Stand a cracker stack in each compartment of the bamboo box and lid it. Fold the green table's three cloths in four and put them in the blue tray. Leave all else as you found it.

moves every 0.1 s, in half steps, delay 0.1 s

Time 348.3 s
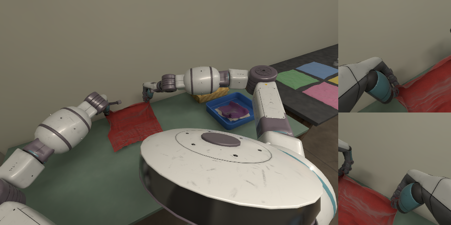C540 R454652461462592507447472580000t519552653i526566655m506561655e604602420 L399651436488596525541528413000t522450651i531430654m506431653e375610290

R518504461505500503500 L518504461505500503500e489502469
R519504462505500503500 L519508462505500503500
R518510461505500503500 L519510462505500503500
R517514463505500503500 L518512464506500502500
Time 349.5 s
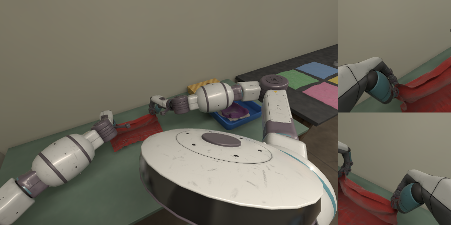C540 R464661439454587519451457576000t519552653i526565655m506561655e618613416 L409660414482590539539543418000t522450651i531430654m506431653e368619271

R513530473508500503500e509516497 L516530472507500504500
R512530474508500503500 L512532474506500502500
R511528479506502502500 L510530478505500503500
R506522483503500502500 L508522484503500502500
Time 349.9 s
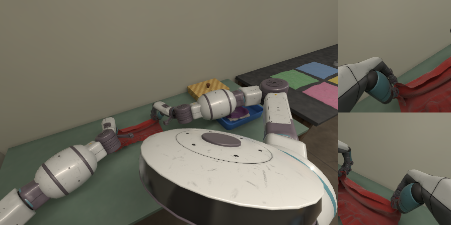C540 R467667433453585524452452573000t519551653i526565655m506561655e620617415 L412666408480588543538548421000t522450651i531430654m506431653e368625267

R505516489503500502500 L505516489503500502500
L503508495e499500494
R501502498 L502504497
R500500500
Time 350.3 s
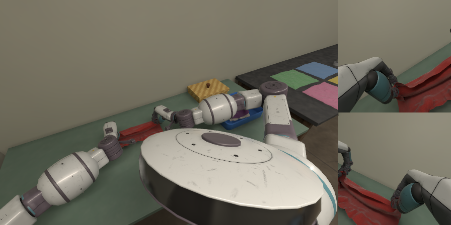C540 R468670431452583526453450572000t519551653i526565655m506561655e621620415 L413670406479587545537550422000t522450651i531430654m506431653e368628265

hold
hold
hold
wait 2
R503506492 L503506492
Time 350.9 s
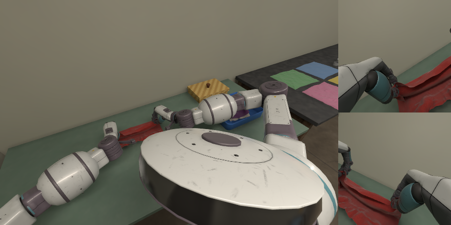C540 R468670431452584526453450572000t519551653i526565655m506561655e621620415 L413670406478587545537550422000t522450651i531430654m506431653e368627265

R508512484501500498500 L507512485
R512520474501502498500 L511522476
R514526471501502498500 L514526471
R511532472502502497500e496510502 L514532471
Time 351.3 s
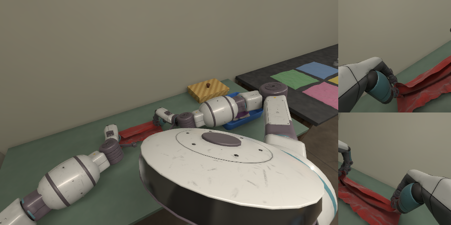C540 R470674427452584527453450572000t519551653i526565655m506561654e621621415 L415673402478587545537550422000t522450651i531430654m506431653e368629263

R510534478503504495500e490508505 L512532477e499514487
R505528484 L507528485e500508493
R504520491500502496500 L503520492
R503510495 L500510496
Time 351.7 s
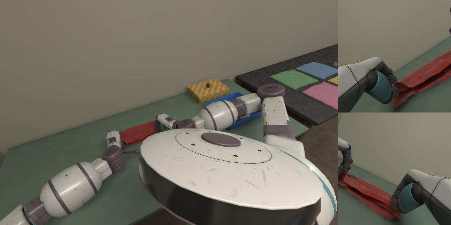C540 R472680423455584529453450572000t519551653i526565655m506561654e620624415 L417679398478586545537550422000t522450651i531430654m506431653e367632260

hold
R500500500 L500500500
hold
hold
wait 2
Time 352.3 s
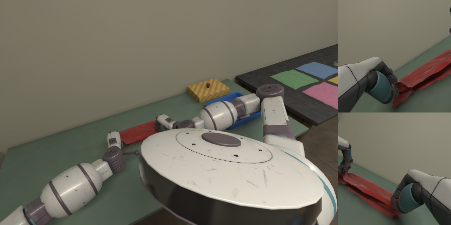C540 R472680422456585529452450573000t519551653i526565655m506561654e619624416 L417680397478587545537550422000t522450651i531430654m506431653e368633260

R500504500501502498500 L501504498498500499500
R501510498500502496500 L501510498
R499516497500502493500 L501516498497500498500
R499518497501504491500 L501518498497500498500
R499514497500504493500 L499514497497500498500
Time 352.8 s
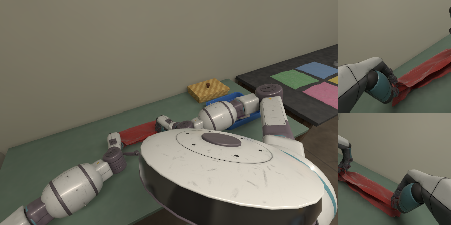C540 R472682422459586530452452573000t519551653i526565655m506561654e618624416 L417682397479587544537549421000t522450651i531430654m506431653e368633260

R499510497500504496500 L499510497
hold
R501502498501500498500
hold
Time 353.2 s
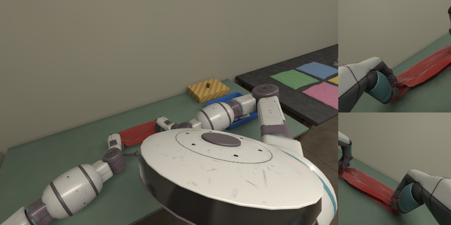C540 R472685422462587531452453574000t519552653i526565655m506561654e615625417 L417684397480588543538547420000t522450651i531430654m506431653e368634260

hold
Rt505525490i503480492m501493496 Lt502481493
Rt504514494i503486495m500500498 Lt501490496i499508496m500501499
Rt502494499i501509501m500513500 Lt500507500i499494499m499491500
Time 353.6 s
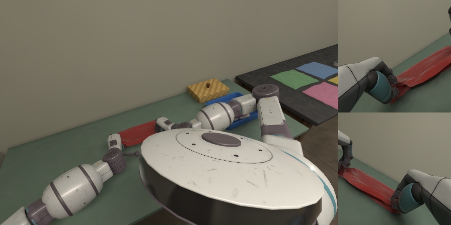C540 R472685421463587531452453574000t520551653i528565656m506562655e615625417 L417684397480588543538547420000t522450651i531430654m506431653e368634260

Rt500480501i499519500m500517500 Lt499518502i499485500m499485501
Rt502478501i499520500m500522500 Lt499521502i499483501m500485501
Ri500517499m500514500 Lt499514502i500489501m500492501
Rt500494500i500506499m500507500 Li500497501
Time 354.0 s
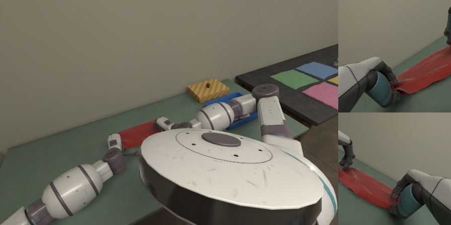C540 R472685422463587531452453574024t521536653i530580655m506579654e615625417 L417684397480588543538547420027t522465653i530417654m506417654e368634260

hold
Ri500499500
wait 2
R505498492 L504500491
R511494479 L510496478
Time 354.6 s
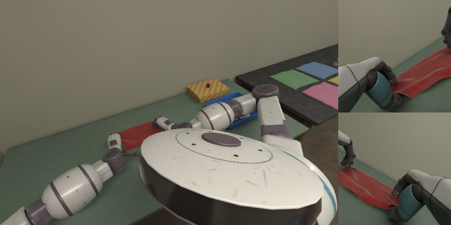C540 R472685422463587531452453574036t521530653i530586655m506586654e615625417 L417684397480588543538547420036t521470653i530414655m506414654e368634260

R517484473499496497500e515486495 L513484468497504501500e495482478
R520472472496492495500 L513472468496510500500
R516460482495488492500 L509460475492514497500
R511456490495486492500 L505460484491516496500
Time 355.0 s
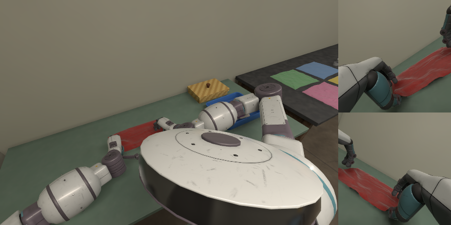C540 R476681417463588530449454573036t521530653i530586655m506586654e618622416 L420681391481589542535546419036t521470653i530414655m506414654e367631255

R506462499497486493500 L502464494493514496500
R504474500496490495500 L500474496495510497500
R502486501 L501486498497506498500
hold
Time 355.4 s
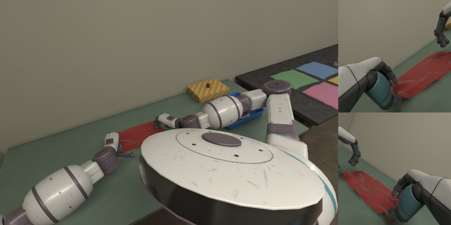C540 R477674415465591524440459569036t521530653i530586655m506586654e624617414 L421674388487591539528541413036t521470653i530414655m506414654e366625250

hold
hold
hold
R496498507499492497500t500497500i500504500m500503500 L502498501498508499500t500502500i500498500m500498500e499486494
